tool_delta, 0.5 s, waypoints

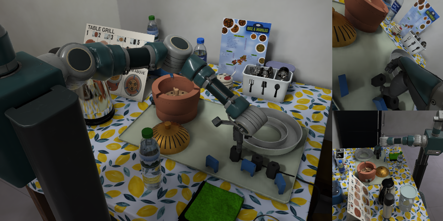R 232 763 789, 1 100 0, 13 0 99, 47, tips 15 16 124, 24 78 126, 7 78 126, -10 40 66, -22 39 60. Base. Camera 845, -3 60 80, 100 4 0

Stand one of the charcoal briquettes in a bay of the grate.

R506499524499501501494t500504500i500496500m500496500r500500500l500500499 B500500500
